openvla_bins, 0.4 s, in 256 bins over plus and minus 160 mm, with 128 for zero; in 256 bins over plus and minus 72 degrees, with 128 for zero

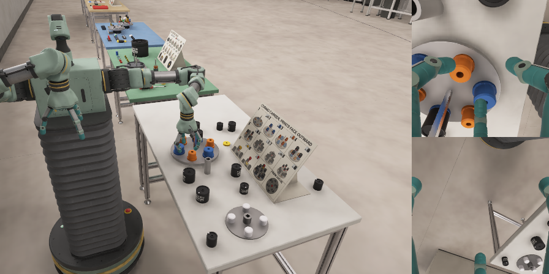R -489 -33 1062, -5 85 52, 93 -15 34, 142, tips 0 -82 147, 71 41 147, -71 41 147. L -90 43 1380, -5 85 53, -65 38 -66, 68, tips 0 42 146, 36 -21 146, -37 -21 146. Base. Camera 866, 5 -86 -52

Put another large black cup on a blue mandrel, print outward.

128 128 128 128 128 128 255 128 128 128 128 128 128 128 128 128 140 179 86 128 129 129 123 128 128 128 128 128 128 128 128 128 128 128 128
